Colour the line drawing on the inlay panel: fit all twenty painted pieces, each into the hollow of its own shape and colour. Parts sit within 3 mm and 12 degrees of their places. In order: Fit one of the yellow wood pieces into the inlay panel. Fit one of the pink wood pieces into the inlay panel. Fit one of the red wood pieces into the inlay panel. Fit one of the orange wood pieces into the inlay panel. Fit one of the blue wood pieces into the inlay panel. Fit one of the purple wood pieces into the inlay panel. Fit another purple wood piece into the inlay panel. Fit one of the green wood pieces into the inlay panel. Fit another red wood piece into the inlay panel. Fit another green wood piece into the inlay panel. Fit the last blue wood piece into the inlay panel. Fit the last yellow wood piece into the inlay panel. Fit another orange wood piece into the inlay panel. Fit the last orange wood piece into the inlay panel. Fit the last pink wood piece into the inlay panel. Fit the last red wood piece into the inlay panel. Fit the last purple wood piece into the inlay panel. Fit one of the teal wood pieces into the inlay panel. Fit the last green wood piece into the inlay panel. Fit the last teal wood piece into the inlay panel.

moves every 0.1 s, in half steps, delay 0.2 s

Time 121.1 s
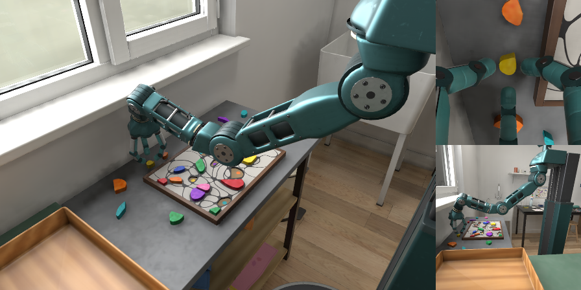C535 R447655460500600499539499408032t500475653i521512653m479512653e511612416

R500512500500494500500
R500524500500492500500
R500526500500494500500
R500522500t500503500i497498500m502499500
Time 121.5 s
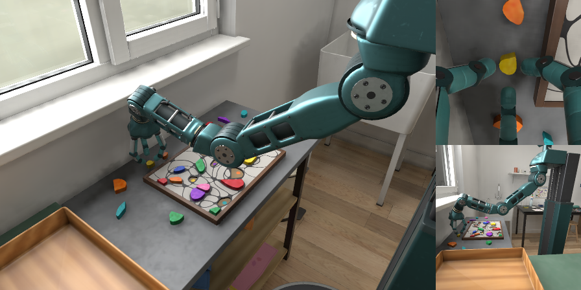C535 R447655460500600500541500409032t500475653i521512653m479512653e512613415

R500514500t500504498i496497498m504498498
R500510500t500502500i498499500m502499500
Rt500502499i497498499m503498499
Rt500502500i497498499m503498499
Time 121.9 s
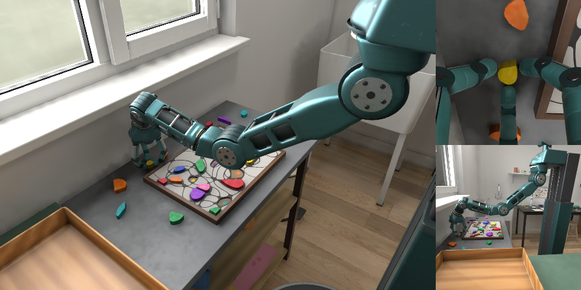C535 R447660460500600499543500410028t500478652i519511652m481511652e513614415

Rt500501500i499499500m501499500
Rt500502499i497498499m502499499
hold
Rm503498499
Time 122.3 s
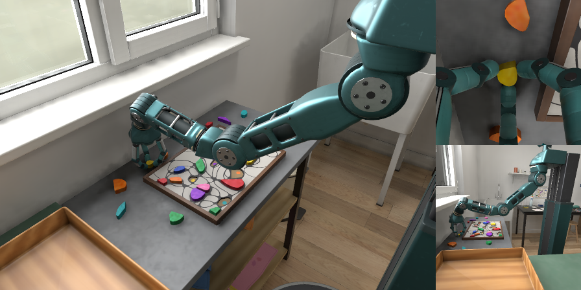C535 R447661460500600500543500410023t500479652i517510652m483510651e513614415

Rt500502500
hold
hold
R502476499m502499499
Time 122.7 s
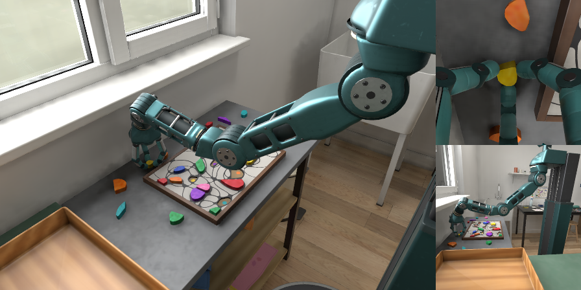C535 R447661460500600500543500410022t500480652i516509652m484509651e513614415

R506456495
R525454480500498500500
R548468464500496500500
R554476465500494500500
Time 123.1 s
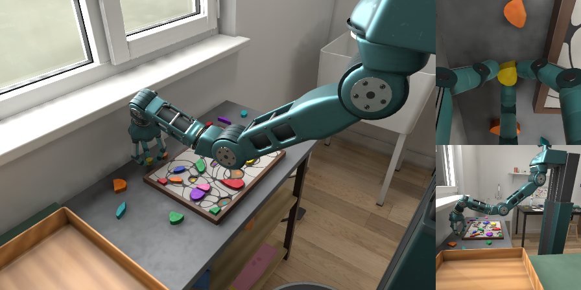C535 R447656460500600500543500410022t500480652i516509652m484509651e513614415

R549478474499494498500
R559486471499492498500
R576494458499490498500
R587502449499490498500
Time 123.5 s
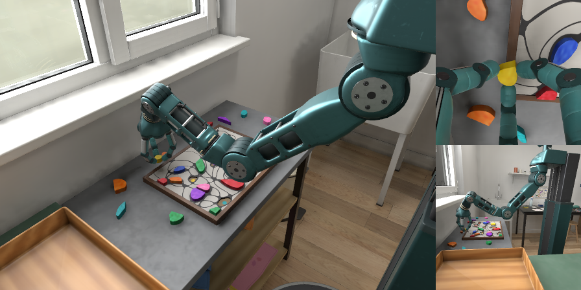C535 R457650453499600500546500411022t500480652i516509652m484509651e519621411

R583506450499492498500
R571516457499492498500
R555524467499494498500
R538526477499496498500
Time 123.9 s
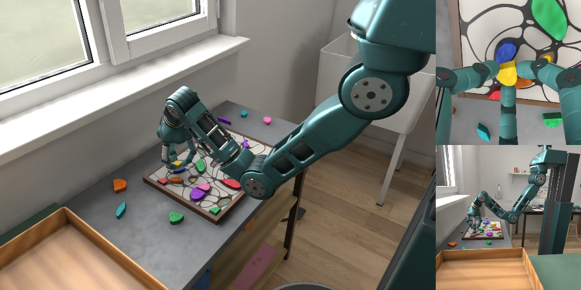C535 R474649444499600500552501415022t500480652i516509652m484509651e531631405

R523522487
R511514494
hold
hold
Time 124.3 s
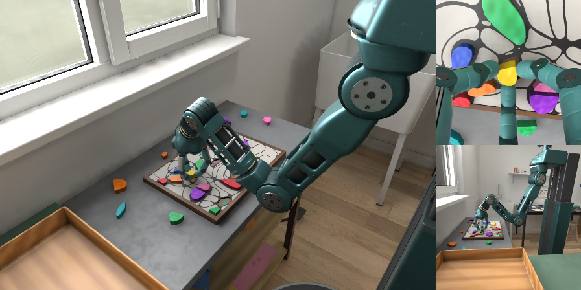C535 R483654439499600500555500416022t500480652i516509652m484509651e540637401

hold
R498502501
R498504501500498500500
R500506500
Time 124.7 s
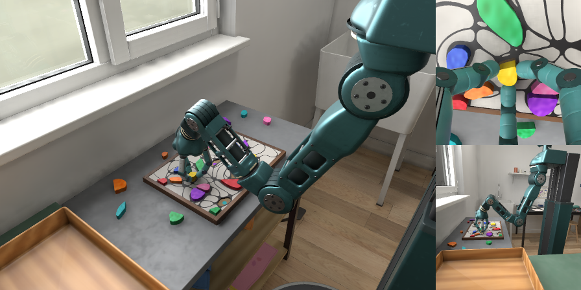C535 R483655438500600499555500416022t500480652i516509652m484509651e540637401

R500506500
R500506500
R500504500
hold
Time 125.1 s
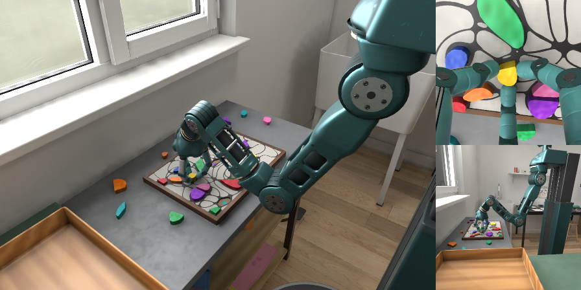C535 R483656439500600499555500417022t500480652i516509652m484509651e541637401

hold
Rt500502499i499499499m501499500
Rt500501500i499500500m500499500
Rt500499500i501500500m499500500
Rt500498500i501501500m499501500
